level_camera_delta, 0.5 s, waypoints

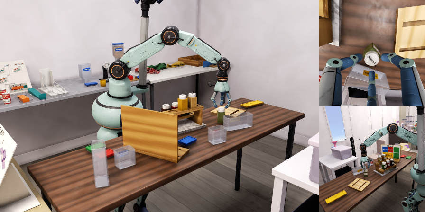R 365 558 1691, 0 100 0, 96 0 26, 52, tips 0 -34 146, 29 17 146, -29 17 147. Base. Camera 1470, -1 31 95, 100 2 0

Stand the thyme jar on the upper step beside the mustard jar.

R500521500501499500485t500508499i491495498m509495497 B500500500
